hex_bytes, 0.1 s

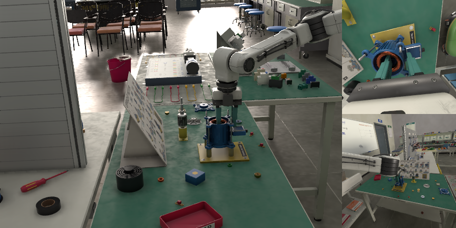R 165 517 1243, -1 100 0, 100 1 -3, 42. Base. Camera 1369, -2 36 93, 100 5 0

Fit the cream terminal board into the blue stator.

87D7F27287FE8019BE70F800800800
